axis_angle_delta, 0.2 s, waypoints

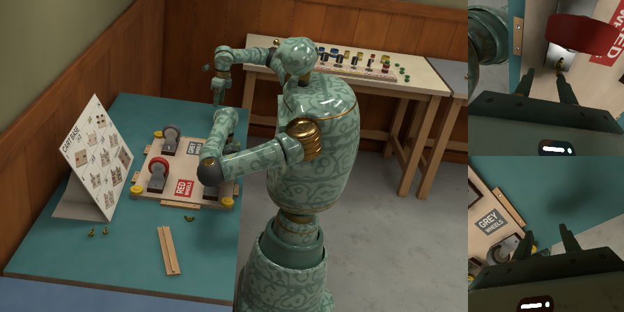R 392 -347 157, 1 0 -100, -30 -96 0, 52. L 341 52 70, 0 0 -100, 100 0 0, 45. Base. Camera 306 1670 1073, -1 -86 -50, -99 -6 12

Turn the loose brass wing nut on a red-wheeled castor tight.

right position: -0.1 0.0 0.0
left position: -1.7 0.2 0.1; rotation: -0.90 0.43 -0.11 0.2; gripper: 4.5
base: 0.0 0.0 0.0
